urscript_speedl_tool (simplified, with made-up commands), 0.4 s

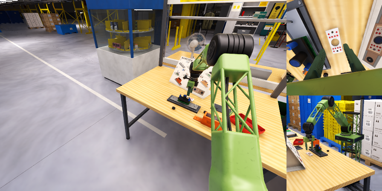R 412 606 880, 0 100 -1, 62 1 78, 54. Base. Camera 666, 0 58 81, 100 0 0

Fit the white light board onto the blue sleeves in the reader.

speedl(in_tool([0.004, 0.007, 0.053, 0.00, 0.00, 0.00]), a=5)
rq_move(123)
set_base([0.000, 0.000, 0.000])
